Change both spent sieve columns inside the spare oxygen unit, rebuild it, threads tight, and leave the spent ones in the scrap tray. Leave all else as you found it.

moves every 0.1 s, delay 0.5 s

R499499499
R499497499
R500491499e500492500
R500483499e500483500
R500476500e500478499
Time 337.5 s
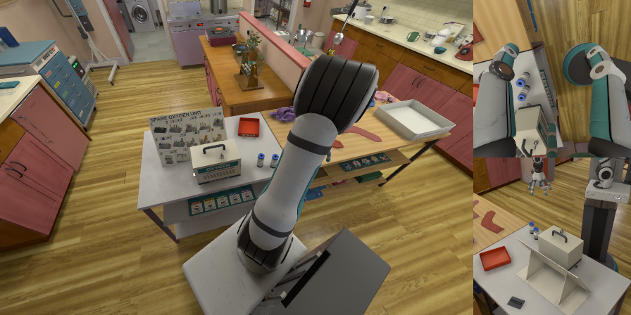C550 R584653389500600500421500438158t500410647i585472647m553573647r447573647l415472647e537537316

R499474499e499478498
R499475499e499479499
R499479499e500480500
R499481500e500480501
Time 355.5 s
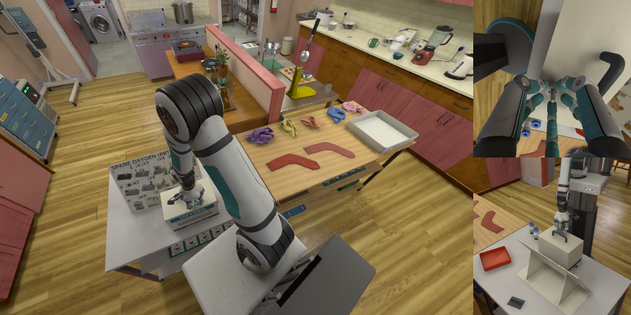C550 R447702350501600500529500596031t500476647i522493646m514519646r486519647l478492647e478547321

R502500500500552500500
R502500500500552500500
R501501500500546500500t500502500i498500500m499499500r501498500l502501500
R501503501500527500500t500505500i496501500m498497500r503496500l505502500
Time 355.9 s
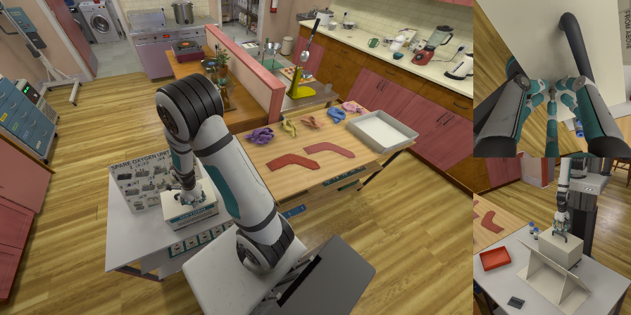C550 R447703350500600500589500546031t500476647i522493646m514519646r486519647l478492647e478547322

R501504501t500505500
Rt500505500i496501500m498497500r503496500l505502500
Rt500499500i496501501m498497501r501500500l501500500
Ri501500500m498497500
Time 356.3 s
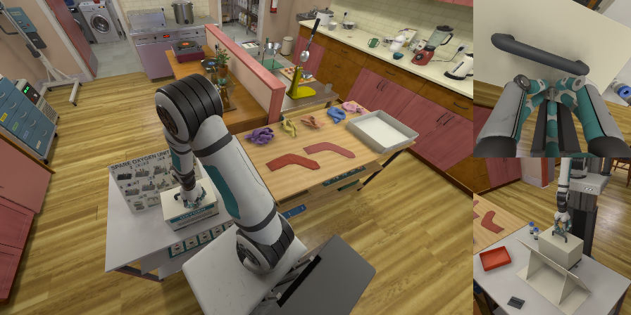C550 R448703350500600500595500470031t500476647i522493646m514519646r486519647l478492647e478548322

Rt500502499i498501499m500499500r501498499l502501499
R501500500500494500500t500509496i490503494m495493495r507490494l511504494
R501500500500474500500t500515493i482506490m490486490r512484489l519506489
R502499500500455500500t500517491i477507486m487482486r515480485l523508485
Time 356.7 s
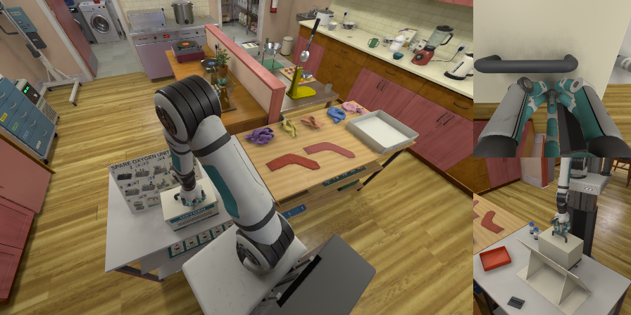C550 R447705351500600500585500448023t500481647i519494646m512517646r488516647l482494647e477549323

R502499500500448500500r514481486
R502499500500448501500i478505487
R502499500500448501500m489483488l522509486
R502499500500448500500
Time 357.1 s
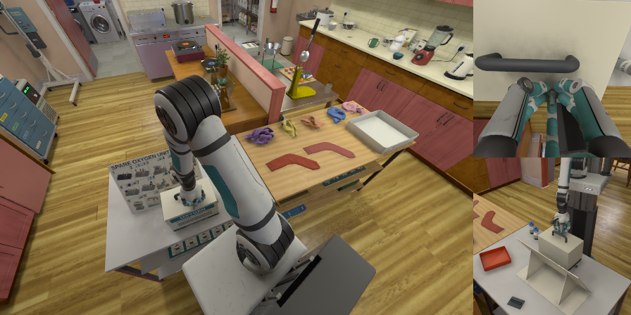C550 R447705351500600500590499456021t500482646i518495646m511515646r489515647l483494646e477549323

R501499500500447500500
R501499500500447500500
R502499500500447500500
R502499500500448500500
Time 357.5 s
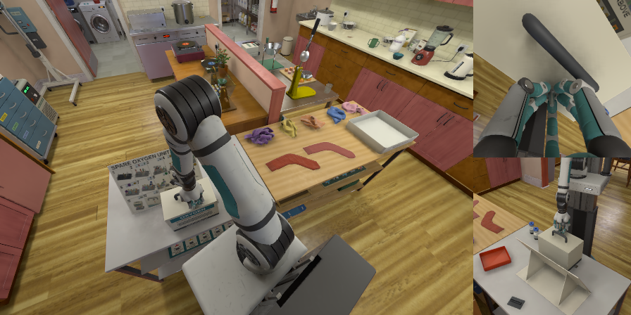C550 R447705351500600500595500531019t500482646i517496646m510514645r490514646l483494646e477549323

R502499500500448500500
R502499500500447500500i478504486l521510486
R502499500500447500500
R502499500500448500500
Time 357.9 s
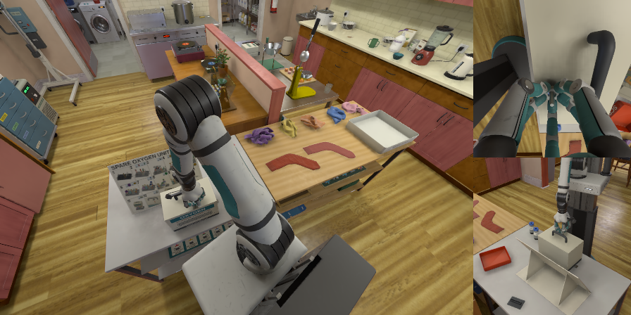C550 R447705351500600500544500590019t500482646i517496646m510514645r490514646l483494646e477548323

R502500500500448500500
R502500500500447500500
R502499500500447499500
R502499500500448499500
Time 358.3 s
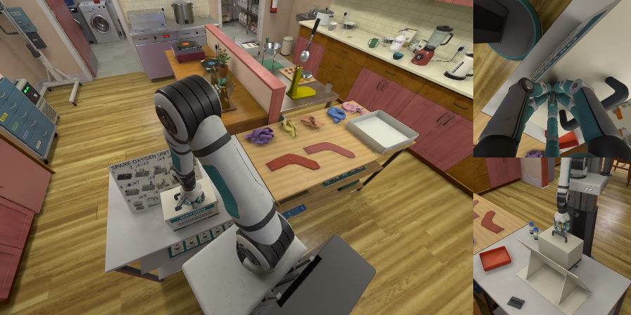C550 R447704351500600500467500594019t500482646i517495646m510514645r491515646l484494646e477548323

R502500500500448500500
R502500500500447500500
R502500500500447500500
R502500500500447500500
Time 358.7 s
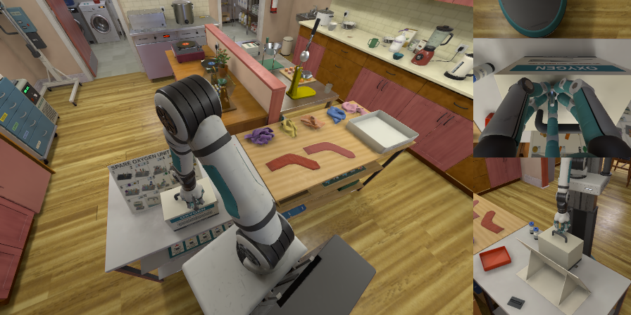C550 R447704351500600500409500542019t500483646i517495646m510514645r491515646l484495646e477548323

R502500500500447500500t500516491m488484489r512480486
R502500500500448500500
R502500500500448500500
R502500500500447500500
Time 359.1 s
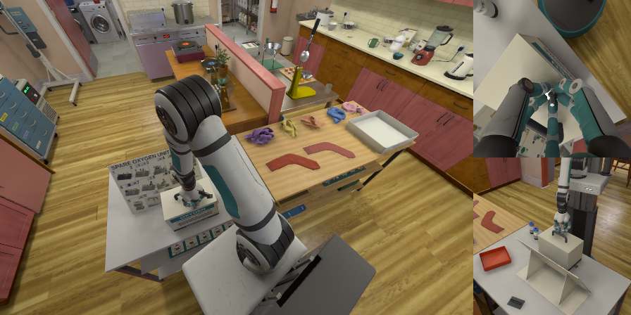C550 R447704351500600500406500465019t500483646i517495646m510514645r491515646l483495646e477548323

R502500500500447500500
R502500500500448500500
R502499500500449500500t500514492i481504489m490486490r510482488l518507489
R502499500500465500500t500506497i492502496m496494497r504492496l508503496
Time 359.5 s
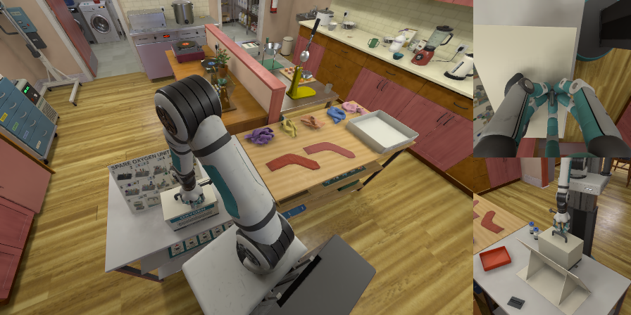C550 R447704351500600500459500409019t500483646i517495646m510514646r491515646l483495646e477548323

R502498499t500499500i501500500m501500500r501500500l500501500
R502496499m501500500r500501500l500501500
R502494499500502500500m501501499l500501499
R502494499t500500499i500500499r500501499l500501499
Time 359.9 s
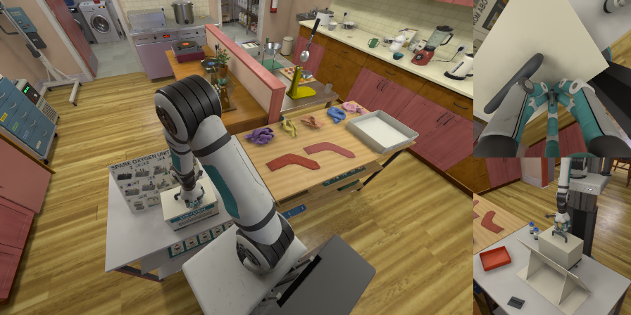C550 R447704351500600500537500407019t500483646i517495646m510514646r490515646l483495646e477548323

R502496499500503500500t500498500i502499500m502502500r499502500l498500499
R501498500500519501500t500496500i504498500m502503501r497503500l496498500
R501499500500539501500m502503501
R501500500500549500500t500498500i502498501
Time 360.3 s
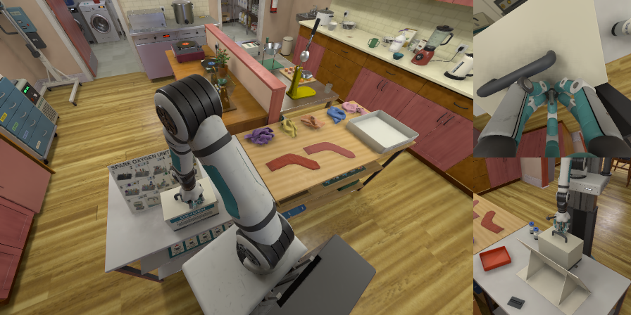C550 R448703350500600500555500416022t500481647i518495646m511515646r489516647l481494647e478548322

R501500500500552500500
R501499500500552500500
R502499500500552500500
R502499500500552500500
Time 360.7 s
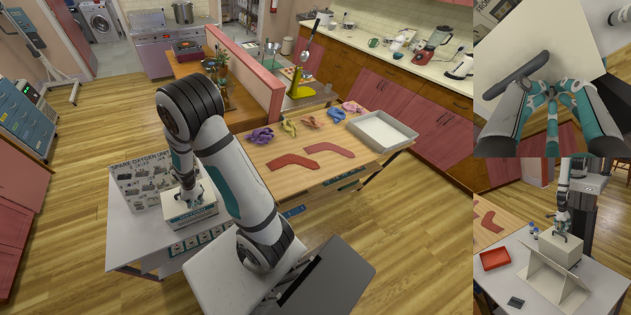C550 R447702350500600500536500407027t500478646i520494646m512517646r488518646l480494646e479547321

R501499499500552500500
R501499499500552500500
R501499500500552500500
R502499500500552500500
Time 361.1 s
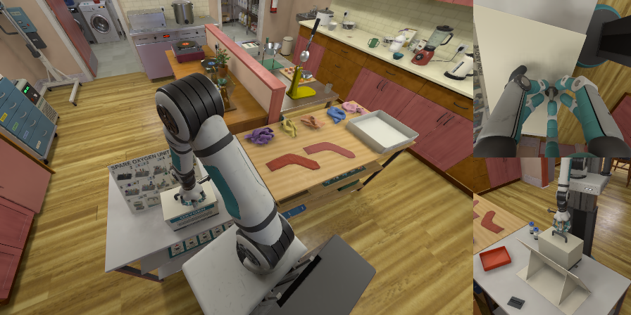C550 R447702350500600500460500408030t500477646i522493647m513518646r487519646l478493646e479547321

R502499500500552500500
R501500500500552500500
R501500500500552500500
R502499500500552500500
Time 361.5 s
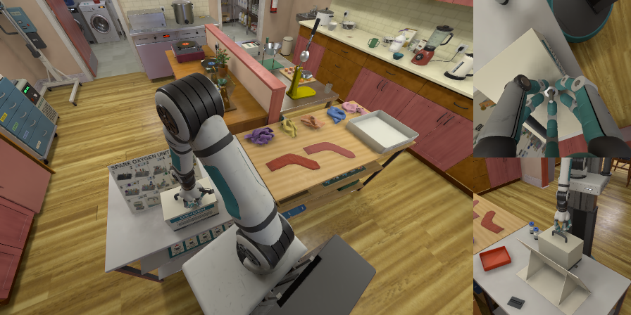C550 R447702350500600500407500464030t500477646i522493647m513519646r487519646l478493646e479547321

R502499500500552500500
R501499500500552500500
R501499499500552500500
R502499499501552500500
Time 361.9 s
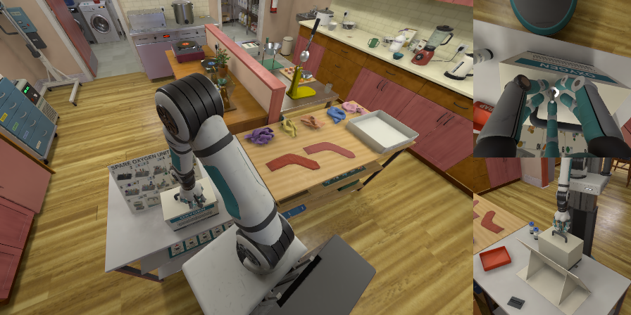C550 R447702350500600500409500541030t500477646i522493647m513519646r487519646l478493646e478547321

R502499500501552500500
R501499500500552501500
R501500500500552501500
R502500500500552500500
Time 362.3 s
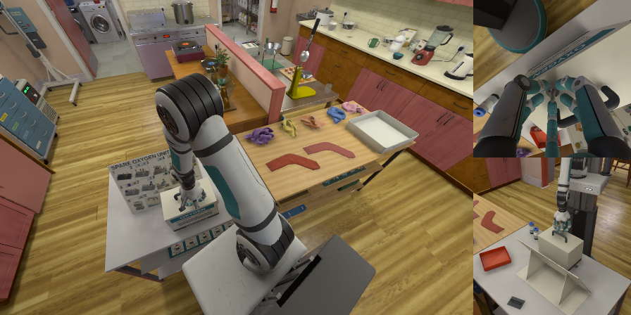C550 R447702350501600500465500594030t500477646i522493647m513519646r487519646l478493646e478547321

R502500500500552500500
R501500500500552500500
R501500499500552500500
R501500499501552500500
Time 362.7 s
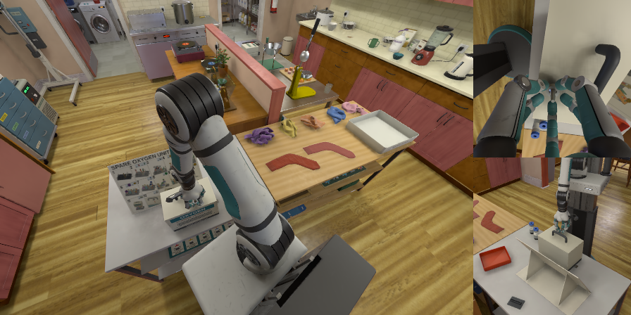C550 R447702350500600500542500591030t500477646i522493647m513519646r487519646l478493646e478547321

R502501500501552500500
R502501500500552500500
R501501500500543501500t500503500i497501500m499498500r501497500l502501500
R501502501500523501500t500504500i495502500m498497500r503496500l504501500
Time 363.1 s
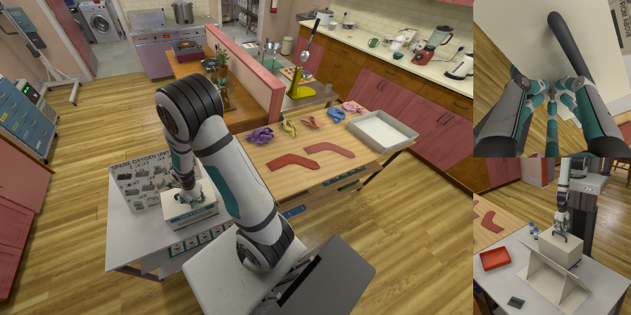C550 R447703350500600500594500534030t500477646i522493647m513519646r487519646l478493646e478547322

R501503501t500504500i495502500m498497500r503496500
Rt500504500i495502500m498496500r503496500l504501500
Rt500499500i499500499m497496500r500499500l504502500
Rt500502499i495501498m498497499r503496498l503501499
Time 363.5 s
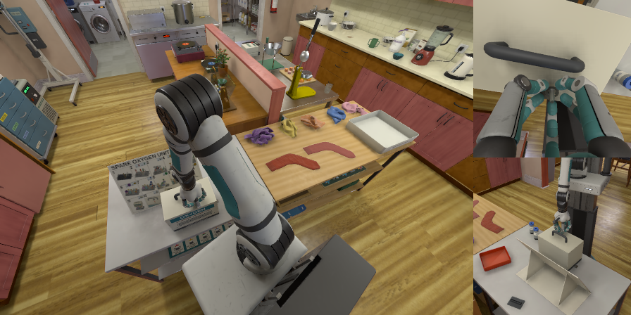C550 R447703350500600500591500459030t500477646i522493647m513518646r487519646l478493646e478548322

Rt500508495i486504492m493491493r508489492l511504493
R502500500500490500500t500515492i479507487m489485488r513483488l519506488
R502500500500469500500t500516491i477507485m487483486r514481486l521507486
R501500500500453500500t500514492m489484488l520507487
